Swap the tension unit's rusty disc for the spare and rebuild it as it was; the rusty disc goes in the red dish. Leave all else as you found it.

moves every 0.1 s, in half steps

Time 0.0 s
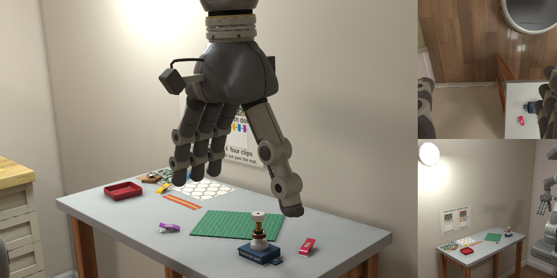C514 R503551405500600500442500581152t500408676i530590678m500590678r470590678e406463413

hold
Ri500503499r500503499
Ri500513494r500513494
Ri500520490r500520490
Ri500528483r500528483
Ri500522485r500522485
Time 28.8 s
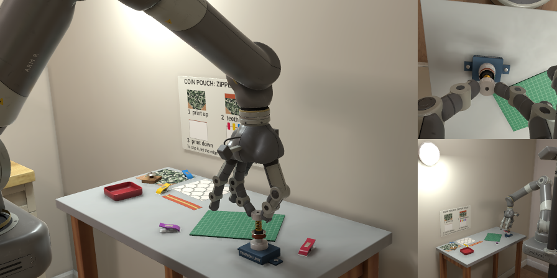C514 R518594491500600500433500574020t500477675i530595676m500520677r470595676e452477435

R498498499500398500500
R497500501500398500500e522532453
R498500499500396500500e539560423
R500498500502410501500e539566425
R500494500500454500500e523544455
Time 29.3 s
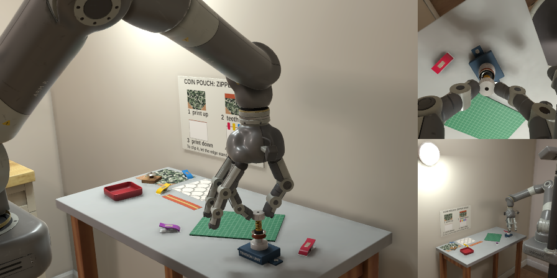C514 R518594491500600500403500477020t500477675i530595676m500520677r470595676e459488420

R500490500500488500500
hold
hold
R500496500500502500500m500489497
R500498500t500503499m500496499
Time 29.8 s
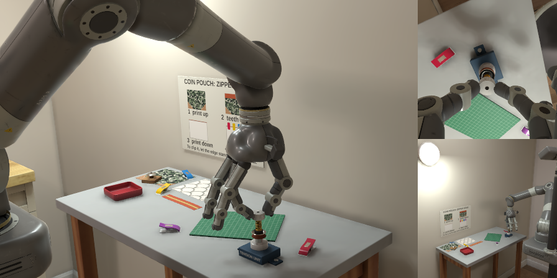C514 R518593491500600500404500472020t500477675i530595676m500520677r470595676e460490418

R498500499500502500500t500499500m500501500
R498502499500510500500t500498500m500502499
R497502501500546500500t500497500m500503500e482466536
R497502501499586502500t500496500m500503500e463432576
R499498502498602499500e461434582
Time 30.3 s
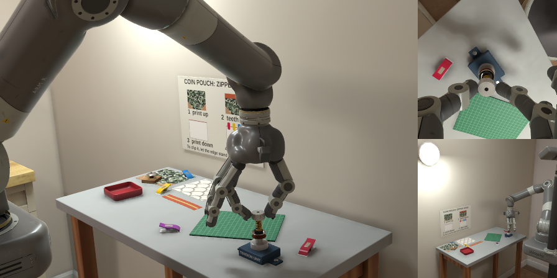C514 R517594491499600500400499508027t500473676i530595676m500523678r470595676e456483426

R502498501498604499500
R501500498500604500500i500502499m500501500r500502499
R501500498500602500500i500515492m500502500r500515492
R499498502500600500500i500520488r500520488
R500498500500602500500i500520487m500502500r500520487
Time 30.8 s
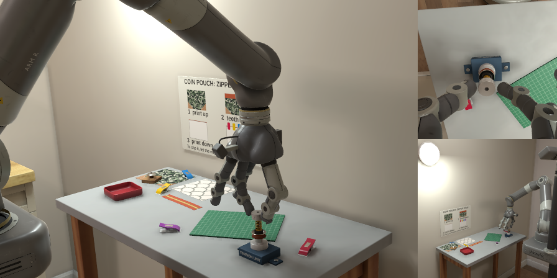C514 R518594491500600500453500588031t500472676i530607670m500526678r470607670e451475437

R503500499500602500500t500499500i500516489r500516489
R500500500500602500500i500511492r500511492
R499500502500602500500i500507495r500507495
R500500500500600500500e490492520
R501500498500600500500i500501499r500501499
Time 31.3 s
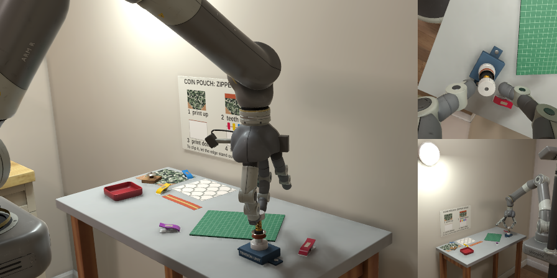C514 R518594491500600500548500588033t500471676i530623658m500527678r470623658e448472445

R501500498500602500500i500502498
R499498502500602500500r500502498
R499498502500602500500
R501500498500602500500e493494519
R501500498500602500500r500503497
